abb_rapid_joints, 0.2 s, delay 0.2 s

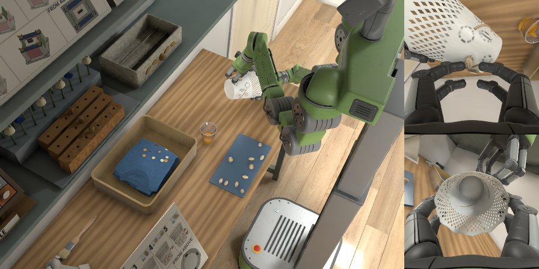R joints 50 -9 45 18 139 -136 -25, 437 -247 161, 57 81 14, 56 -51 65, 112, tips 18 -65 147, 18 64 147, -18 64 147, -18 -62 147. L joints -47 10 52 46 26 -113 -18, 502 -186 230, 33 -7 -94, 18 98 -1, 21, tips 19 18 131, 18 -18 131, -18 -18 130, -18 18 130. Torso joints 828. Base. Camera -22 1138 1606, 28 -55 -78, -87 -49 3
T_ROB_R: MoveAbsJ [49.7,-9.1,45.5,18.1,139.1,-135.8,-25.4], vmax, fine, tool0;
T_ROB_R: g_MoveTo 112.0;
T_ROB_R: Set_thumb [18.5,-64.5,147.0];
T_ROB_R: Set_index [18.4,63.5,147.0];
T_ROB_R: Set_middle [-18.4,63.5,146.9];
T_ROB_R: Set_ring [-18.4,-62.4,147.1];
T_ROB_L: MoveAbsJ [-47.1,10.3,52.5,46.0,26.0,-112.8,-18.3], vmax, fine, tool0;
T_ROB_L: g_MoveTo 20.9;
T_ROB_L: Set_thumb [18.7,18.5,130.8];
T_ROB_L: Set_index [18.4,-18.4,130.9];
T_ROB_L: Set_middle [-18.4,-17.6,130.3];
T_ROB_L: Set_ring [-18.4,17.9,130.5];
Set_torso [828.1];
Set_base [0.0,0.0,0.0];

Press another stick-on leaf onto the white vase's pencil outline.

T_ROB_R: MoveAbsJ [49.6,-9.0,45.4,18.0,139.3,-136.0,-25.3], vmax, fine, tool0;
T_ROB_R: g_MoveTo 97.0;
T_ROB_R: Set_thumb [17.9,-34.5,150.0];
T_ROB_R: Set_index [21.4,24.5,148.0];
T_ROB_R: Set_middle [-15.4,22.5,147.9];
T_ROB_R: Set_ring [-15.4,-25.3,148.1];
T_ROB_L: MoveAbsJ [-46.9,9.6,53.0,46.4,26.3,-113.2,-18.3], vmax, fine, tool0;
T_ROB_L: g_MoveTo 21.5;
T_ROB_L: Set_thumb [18.7,19.0,130.6];
T_ROB_L: Set_index [18.4,-18.6,131.0];
T_ROB_L: Set_middle [-18.4,-17.0,130.2];
T_ROB_L: Set_ring [-18.4,18.0,130.4];
Set_base [-0.1,0.0,0.0];
